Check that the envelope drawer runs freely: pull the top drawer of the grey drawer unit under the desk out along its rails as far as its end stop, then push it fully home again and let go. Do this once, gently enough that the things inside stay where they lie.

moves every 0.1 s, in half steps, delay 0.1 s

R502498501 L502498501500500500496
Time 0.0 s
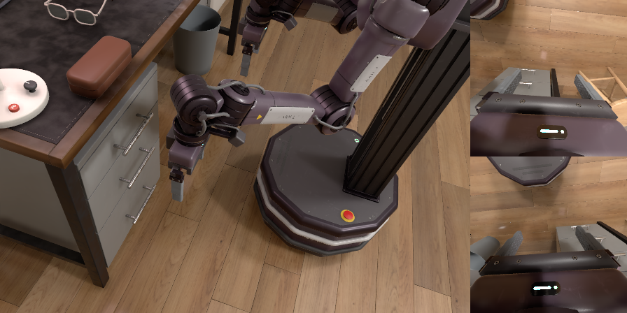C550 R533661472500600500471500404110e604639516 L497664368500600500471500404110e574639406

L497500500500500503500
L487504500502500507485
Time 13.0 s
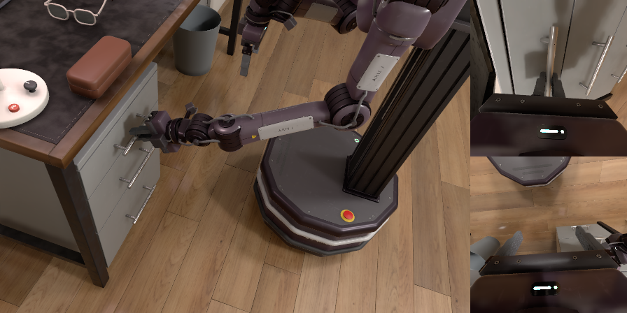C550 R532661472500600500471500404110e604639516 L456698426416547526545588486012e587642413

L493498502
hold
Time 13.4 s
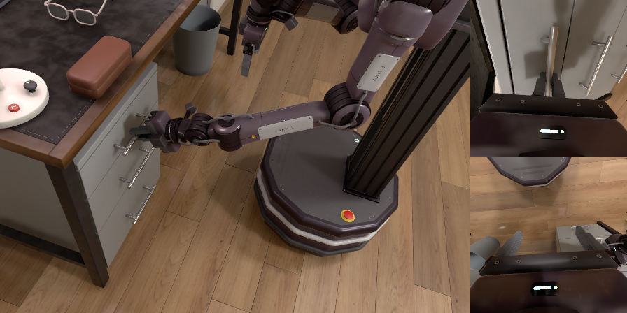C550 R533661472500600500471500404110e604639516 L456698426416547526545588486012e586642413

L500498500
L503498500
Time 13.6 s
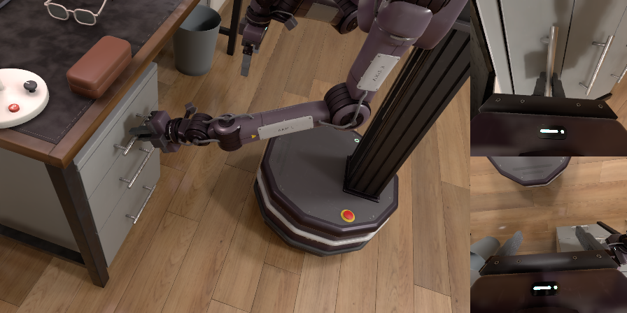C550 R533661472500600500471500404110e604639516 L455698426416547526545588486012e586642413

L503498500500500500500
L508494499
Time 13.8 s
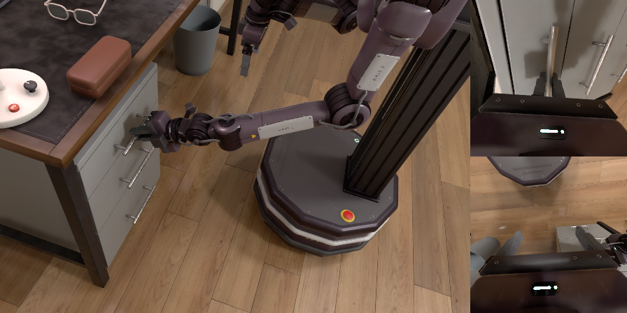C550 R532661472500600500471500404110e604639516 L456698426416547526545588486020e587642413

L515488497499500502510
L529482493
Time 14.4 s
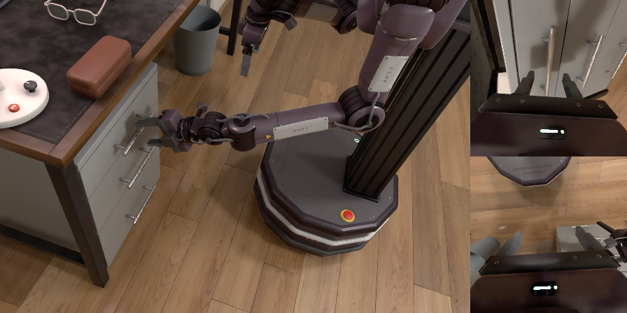C550 R533661472500600500471500404110e604639516 L465693423416547526545588486065e597642412

L572458479499500502533
L561464483
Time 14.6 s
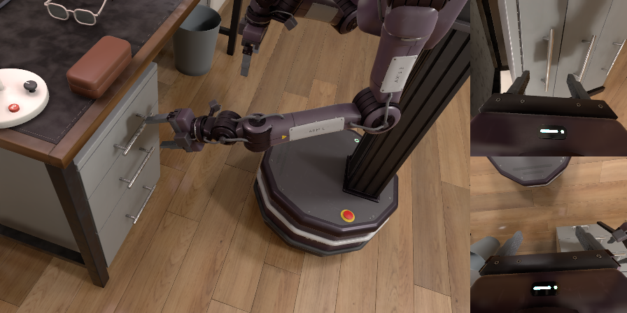C550 R533661472500600500471500404110e604639516 L473688421416547526545588486077e606641412

L548472485500500500500
L532482493
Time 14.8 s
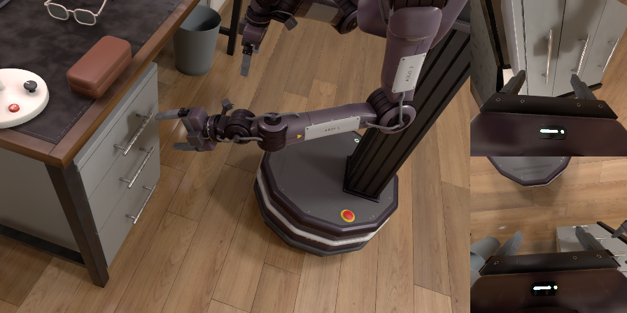C550 R533661472500600500471500404110e604639516 L481683418415547526545588486108e616638411

L519488495
L510494498
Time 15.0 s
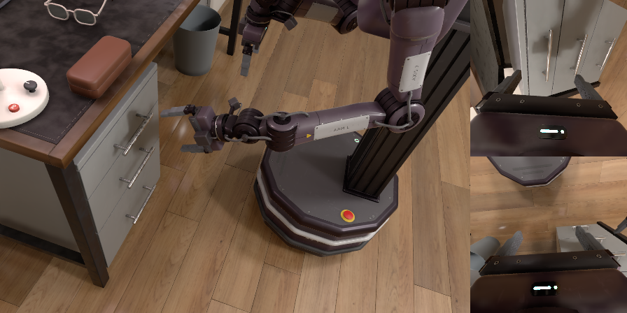C550 R533661472500600500471500404110e604639516 L485682417416547526545588486110e618638411

hold
hold
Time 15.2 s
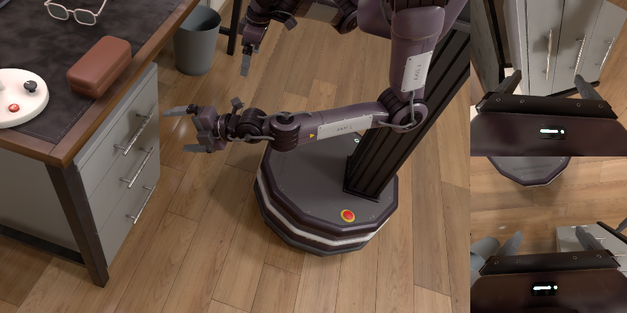C550 R533661472500600500471500404110e604639516 L485681417416547526545588486110e618638411

hold
hold
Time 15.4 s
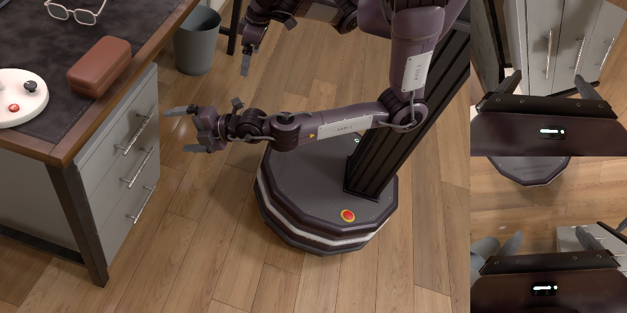C550 R533661472500600500471500404110e604639516 L485681417416547526545588486110e618638411

hold
hold
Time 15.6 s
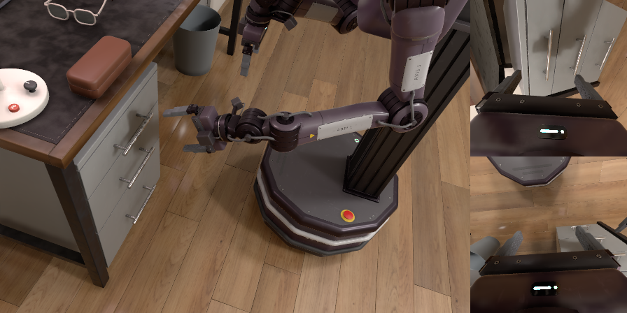C550 R533661472500600500471500404110e604639516 L485681417416547526545588486110e618638411

hold
hold
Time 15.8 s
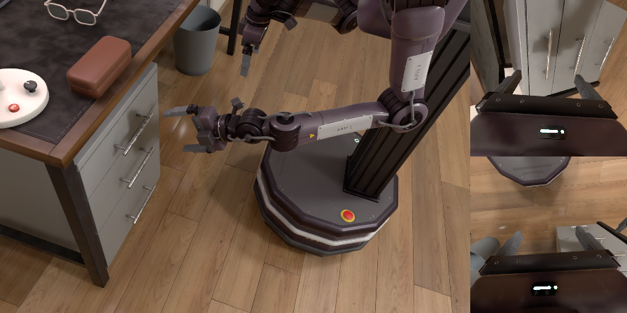C550 R533661472500600500471500404110e604639516 L485682417416547526545588486110e618638411

hold
hold
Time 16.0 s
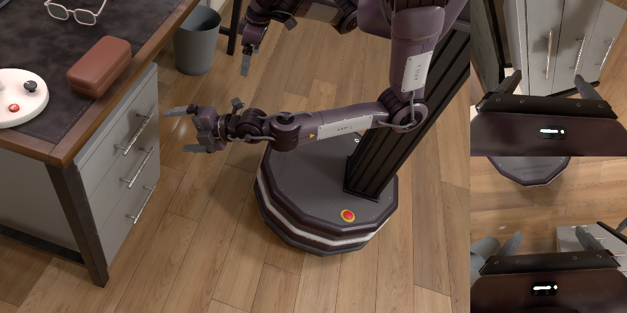C550 R533661472500600500471500404110e604639516 L485682417416547526545588486110e618638411

done
